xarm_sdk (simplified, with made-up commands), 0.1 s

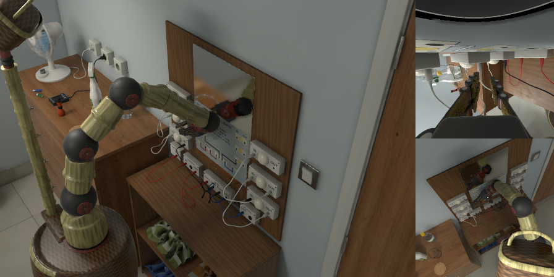R 615 176 331, 6 79 -61, 0 -61 -79, 25. Base. Camera -299 -1181 1513, 49 63 -60, 79 -62 0
arm.set_servo_cartesian([615.2, 176.3, 330.9, -127.5, -2.1, -2.9])
arm.set_gripper_position(160)
base.move(0.0, 0.0, 0.0)

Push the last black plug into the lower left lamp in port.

arm.set_servo_cartesian([601.6, 138.7, 320.4, -139.8, -2.5, -2.4])
arm.set_gripper_position(187)
base.move(-0.1, 0.0, 0.0)
